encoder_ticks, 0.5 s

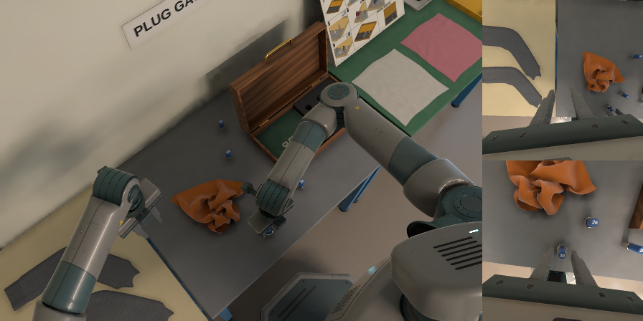R joints 72 20 -92 127 -108 94 -71, 402 -25 52, 0 0 -100, -4 -100 0, 44. L joints 94 45 -84 107 -85 97 -109, 580 236 241, 0 -1 -100, 14 -99 1, 40. Torso joints 713. Base. Camera 200 233 1176, 34 -28 -90, -68 -73 -3
2871,2277,1001,3493,816,3115,1239,44,3114,2558,1096,3270,1085,3157,809,40,713,0,0,2048

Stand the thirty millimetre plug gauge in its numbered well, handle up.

2869,2278,1000,3491,814,3113,1236,9,3114,2558,1096,3269,1085,3157,809,40,714,0,0,2048
